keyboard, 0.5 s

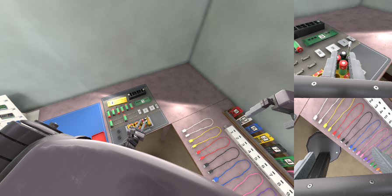R 429 353 157, 0 100 0, 94 0 -34, 110. L -32 708 297, 36 28 89, 93 3 -38, 21. Base. Head 20 54. Camera 1609, 0 81 58, 100 0 0

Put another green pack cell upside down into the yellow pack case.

R> a1 w1 L> a34 r14 w9 k1 e24 j23
